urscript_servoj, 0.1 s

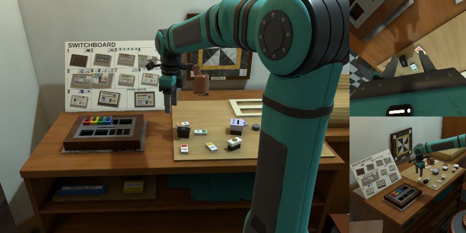R joints -30 -3 111 0 72 131, 537 272 887, 0 1 -100, 98 -20 0, 57. Camera -379 145 1318, 88 11 -46, 12 -99 -1
servoj([-0.5158, -0.0604, 1.9397, 0.0063, 1.2585, 2.2882])
rq_move(123)

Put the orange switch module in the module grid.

servoj([-0.3946, -0.1049, 1.9844, 0.0002, 1.2597, 2.3444])
